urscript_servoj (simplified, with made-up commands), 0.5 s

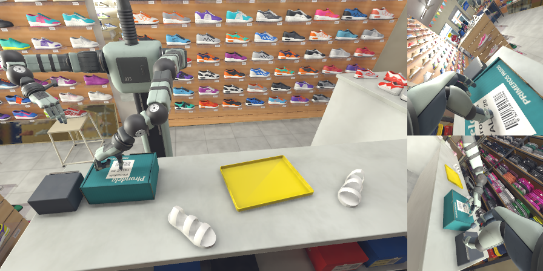R joints 106 78 93 122 50 -13 -84, 456 -216 212, 16 20 -97, 63 73 26, 12, tips 12 22 105, 13 57 106, 6 36 63, -8 34 55. L joints 102 -8 -3 37 -59 -30 -26, 610 -39 104, 2 -15 -99, -16 98 -15, 40, tips 13 -3 105, 12 -75 106, 6 -36 62, -8 -34 55. Torso joints 834. Base. Camera 1114 237 586, -80 8 -59, 11 99 -1
right: servoj([1.8449, 1.3642, 1.6233, 2.1352, 0.8798, -0.2310, -1.4656])
right: rq_move(217)
right: set_thumb([0.012, 0.022, 0.105])
right: set_index([0.013, 0.057, 0.106])
right: set_middle([0.006, 0.036, 0.063])
right: set_ring([-0.008, 0.034, 0.055])
left: servoj([1.7877, -0.1417, -0.0479, 0.6467, -1.0227, -0.5182, -0.4539])
left: rq_move(129)
left: set_thumb([0.013, -0.003, 0.105])
left: set_index([0.012, -0.075, 0.106])
left: set_middle([0.006, -0.036, 0.062])
left: set_ring([-0.008, -0.034, 0.055])
set_torso([0.834])
set_base([0.000, 0.000, 0.0000])

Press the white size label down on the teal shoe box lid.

right: servoj([1.8447, 1.3611, 1.6226, 2.1379, 0.8782, -0.2265, -1.4616])
right: rq_move(216)
left: servoj([1.7952, -0.1408, -0.0481, 0.6579, -1.0270, -0.5129, -0.4529])
left: rq_move(123)
left: set_thumb([0.014, -0.001, 0.104])
left: set_index([0.012, -0.076, 0.106])
